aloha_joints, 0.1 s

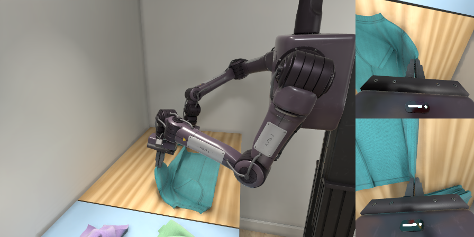R joints 71 44 -97 87 -59 -19 33, 531 -219 52, 20 2 -98, 98 9 20, 3. L joints 16 -3 -13 92 -31 -97 -41, 540 91 114, 22 2 -98, 97 9 22, 3. Torso joints 791. Base. Camera 165 847 610, 33 -88 -34, -94 -34 -3
[0.275, -0.059, -0.223, 1.610, -0.540, -1.696, -0.722, 0.03, 1.239, 0.771, -1.688, 1.514, -1.027, -0.332, 0.580, 0.02, 0.791, 0.000, 0.000, 0.000]

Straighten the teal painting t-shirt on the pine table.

[0.206, -0.044, -0.246, 1.723, -0.546, -1.709, -0.698, 0.00, 1.230, 0.819, -1.689, 1.591, -0.987, -0.380, 0.587, 0.00, 0.791, 0.000, 0.000, 0.000]
